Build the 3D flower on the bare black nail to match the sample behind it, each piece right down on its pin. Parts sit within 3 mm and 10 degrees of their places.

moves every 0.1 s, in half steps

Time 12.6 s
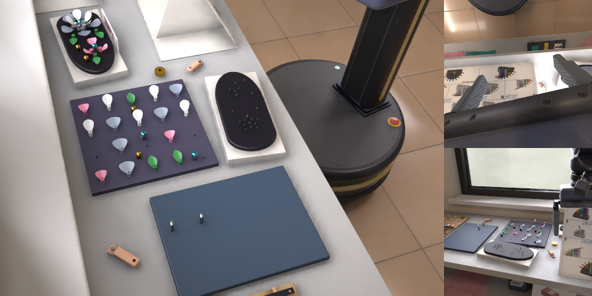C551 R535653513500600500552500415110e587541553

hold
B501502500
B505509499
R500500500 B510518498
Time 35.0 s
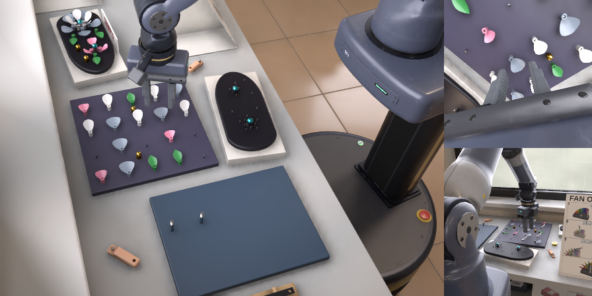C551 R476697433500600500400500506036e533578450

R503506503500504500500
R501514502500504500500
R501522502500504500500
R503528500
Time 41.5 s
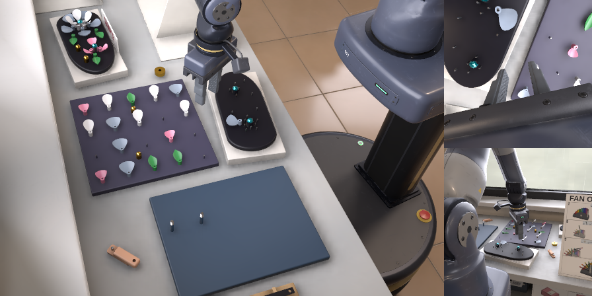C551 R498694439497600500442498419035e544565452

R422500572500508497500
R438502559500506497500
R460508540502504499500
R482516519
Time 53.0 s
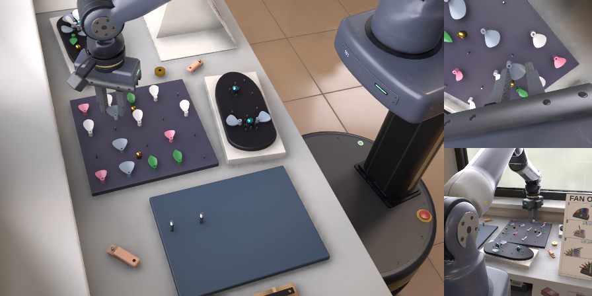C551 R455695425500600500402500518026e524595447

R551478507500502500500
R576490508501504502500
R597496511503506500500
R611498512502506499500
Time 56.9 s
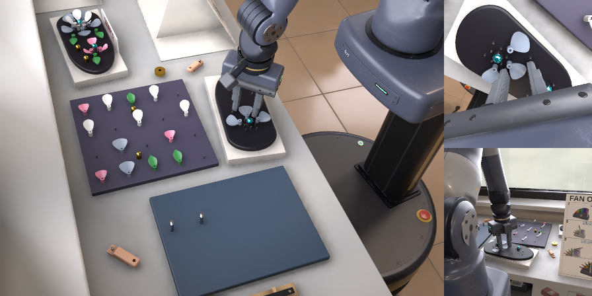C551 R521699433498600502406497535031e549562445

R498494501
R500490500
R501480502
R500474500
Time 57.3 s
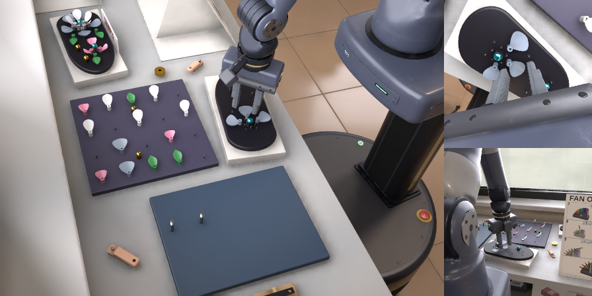C551 R521696433498600502406497534031e551561445

R493478495500498500500
R482486489500494500506
R462494477499486498500
R440498464499478498500
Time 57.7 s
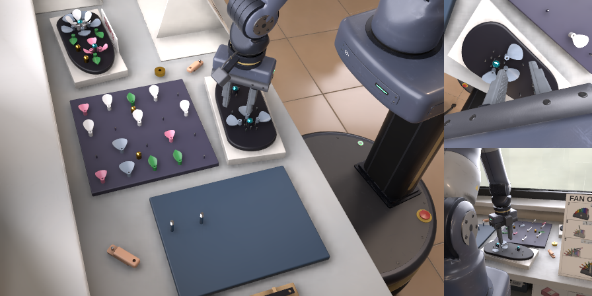C551 R514694429498600502404498527037e552560446

R418500452500472500500
R406500444500468500500
R400502439499466498500
R402502439499466498500
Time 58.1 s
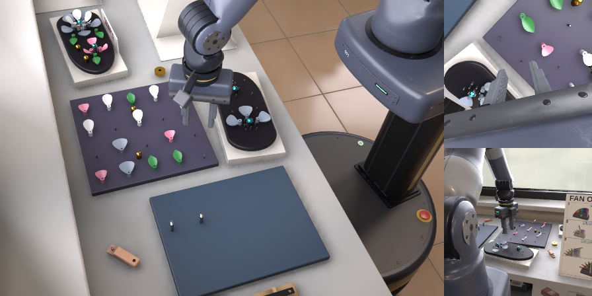C551 R494694416499600501400499504037e544569441

R398500437497464500500
R398498437497464500500
R405500442498466501500
R413500445498470501500
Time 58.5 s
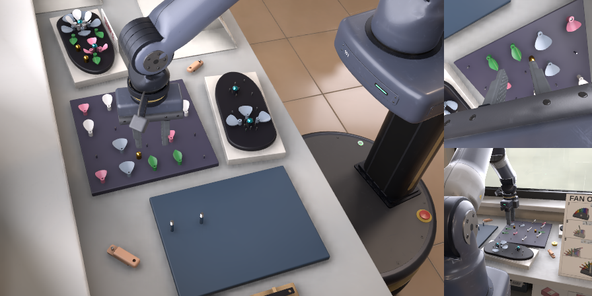C551 R473694403500600501403500477037e534584435

R429500458498476501500
R451500471498484501500
R474506485498492501500
R489512494498496501500
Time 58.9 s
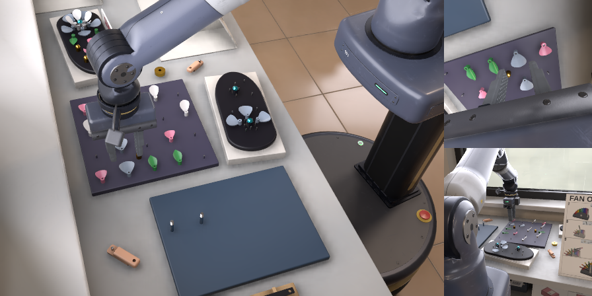C551 R464695397500600500406500467037e529596432

R497510500
R500508500
hold
R501500502
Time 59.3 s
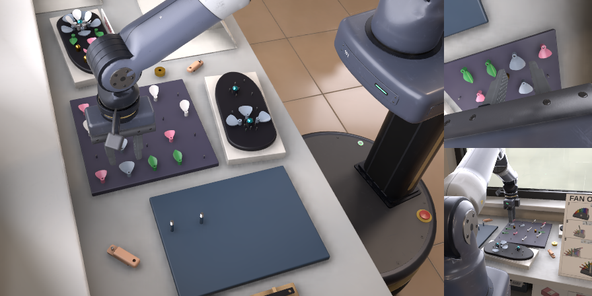C551 R463697397499600500406499467037e529598431

hold
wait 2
R501500502
R501504502
R501514502
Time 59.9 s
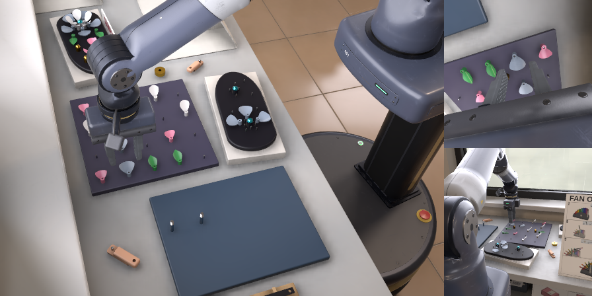C551 R463698397499600500406499467037e529598431

R503524503
R503526503
R501524502
R501518502
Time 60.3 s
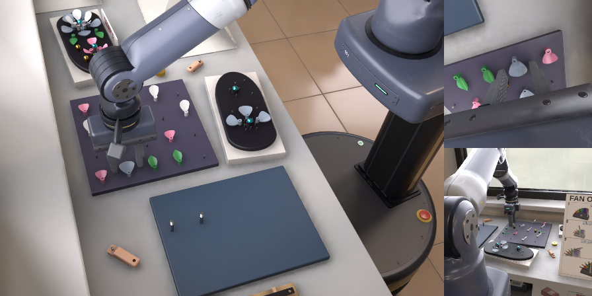C551 R463704397500600500406499467037e528601431

R501508502500500500462
R501502502
hold
hold
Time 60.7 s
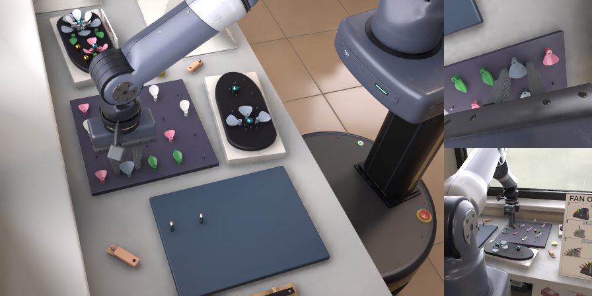C551 R463704397500600500406500467028e527602431

hold
R501492502
R501482502
R501466502500498500500
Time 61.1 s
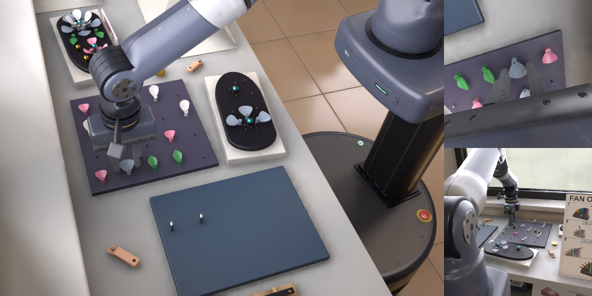C551 R463703397500600500406499467028e528601431

R504452502500494500500
R515452505500480500500
R530464511500462500500
R551478516500436500500
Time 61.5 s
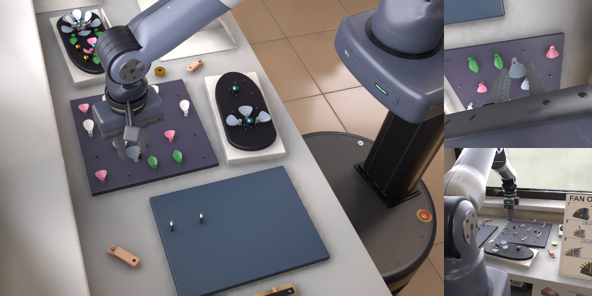C551 R468693399499600500415499447028e531592432

R571490524498412501500
R585496527498400501500
R591498529498392501500
R593498531500390500500
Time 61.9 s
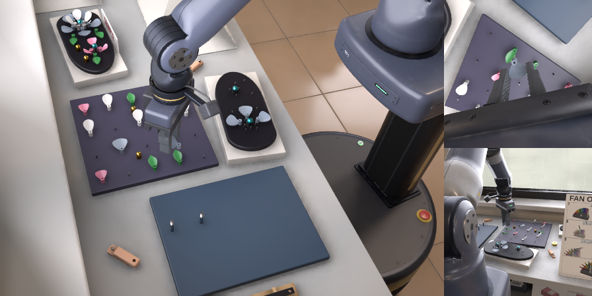C551 R486693404499600498477497403028e539578435

R594498532501388502500
R593498531500390503500
R593498531500390503500
R590496531500392503500
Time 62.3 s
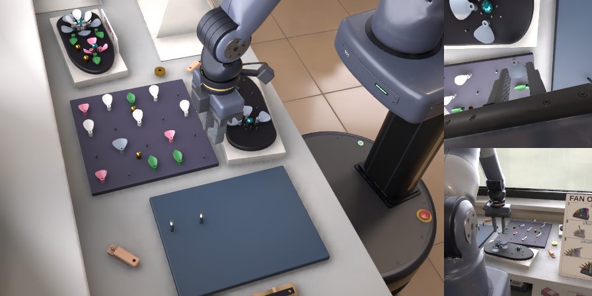C551 R506693411498600497556498417028e548567437

R580498526500400503500
R564498522500420503500
R544498515501442502500
R523500509501468502500
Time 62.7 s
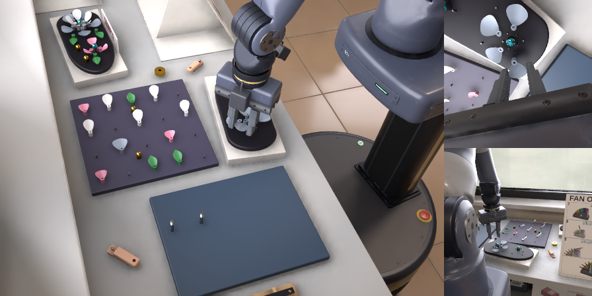C551 R518693415498600496589500454028e554561439

R510502505500486500500
hold
hold
hold
R501502502
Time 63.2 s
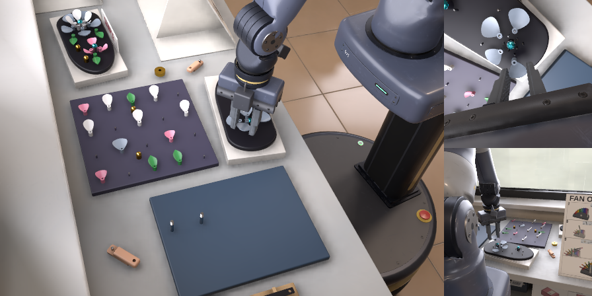C551 R519693415498600496592500460028e554561439

R501506502
R501510502498502501500
R500512500
R501514502
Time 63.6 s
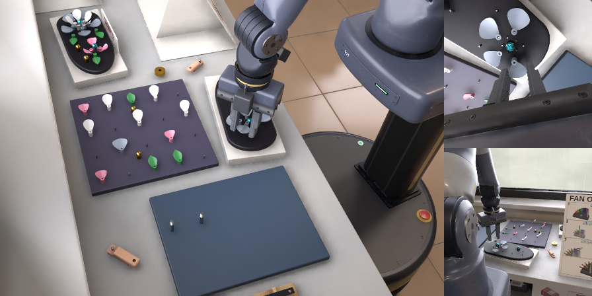C551 R519695415498600495591500459028e553562438

R501512502
R501508502
R501506502
R501504502
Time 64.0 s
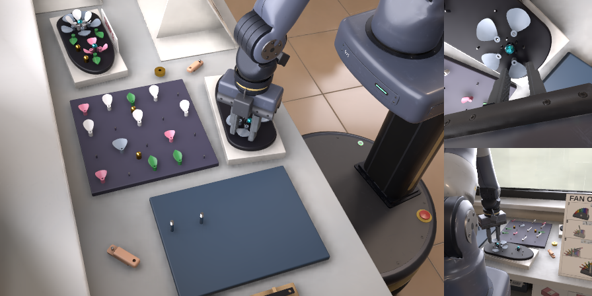C551 R519698415498600495591500459028e552564438

R500502500
hold
hold
R501502502
R501504502
